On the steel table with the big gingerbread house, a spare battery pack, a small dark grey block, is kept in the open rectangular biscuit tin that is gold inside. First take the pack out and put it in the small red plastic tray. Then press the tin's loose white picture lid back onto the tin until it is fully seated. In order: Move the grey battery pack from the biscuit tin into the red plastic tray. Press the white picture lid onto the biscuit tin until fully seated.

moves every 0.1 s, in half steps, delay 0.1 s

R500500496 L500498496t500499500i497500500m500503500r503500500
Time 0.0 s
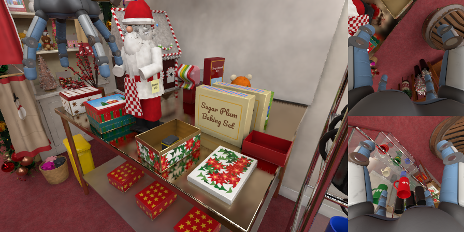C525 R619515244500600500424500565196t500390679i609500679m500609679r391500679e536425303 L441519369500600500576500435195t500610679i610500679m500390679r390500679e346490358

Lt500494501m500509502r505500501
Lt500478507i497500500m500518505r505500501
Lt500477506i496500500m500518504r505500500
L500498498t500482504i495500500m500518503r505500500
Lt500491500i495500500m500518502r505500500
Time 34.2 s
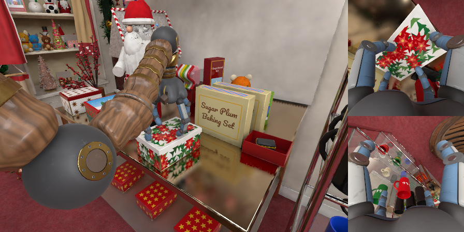C525 R619515243500600500424500565196t500390679i609500679m500609679r391500679e535425303 L494577393501600501427501431161t500594678i552501678m500413679r446501678e466539298

hold
L494518498
L494496496500500498500
L493468491502500494500t500492501i500499501r501499500
L489440481507500492500i501500500r499499498e516492481
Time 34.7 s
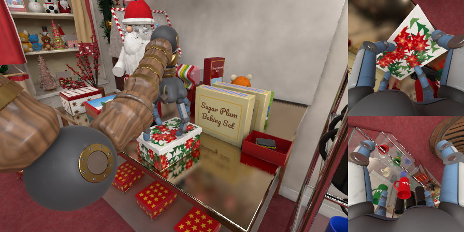C525 R619515245500600500424500565196t500390679i609500679m500609679r391500679e535425303 L494575393502600502427503431161t500593678i551500679m500413679r451500680e466541297

L481428458513500487500r497500499e512500451
L477434438519498483500e486516429
L473448438519498483500e465526431
L474460446515500485500e458526447
L481472458511500489500e463522465
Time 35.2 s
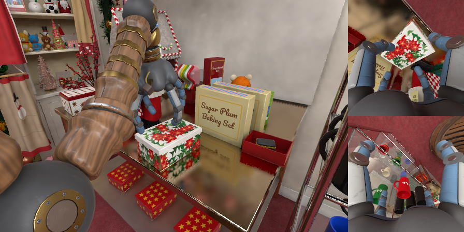C525 R619515244500600500424500565196t500390679i609500679m500609679r391500679e535425303 L489559380516597519430524433155t500587679i553500679m500413679r448500679e460546280

L486480471507500492500e472514478
L491488483504500496500
L495494492
hold
hold
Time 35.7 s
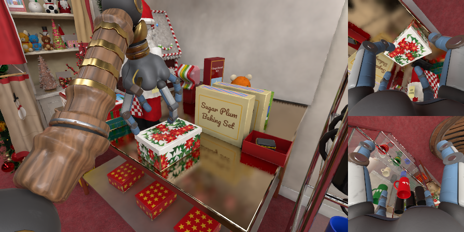C525 R619515244500600500424500565196t500390679i609500679m500609679r391500679e535425303 L487556376519596523431529434155t500587679i553500679m500413679r448500679e454548277

hold
hold
hold
hold
hold
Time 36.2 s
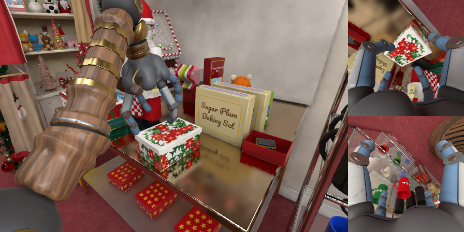C525 R619515244500600500424500565196t500390679i609500679m500609679r391500679e535425303 L487556376519596523431529434155t500587679i553500679m500413679r448500679e455548277

hold
L498498498
hold
hold
hold
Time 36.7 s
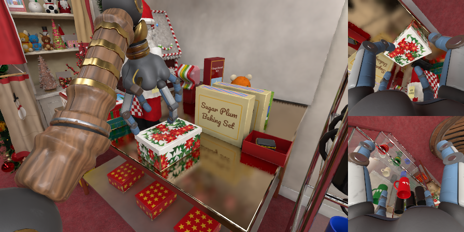C525 R619515244500600500424500565196t500390679i609500679m500609679r391500679e535425303 L487556376519596522431529434155t500587679i553500679m500413679r448500679e455548277

done
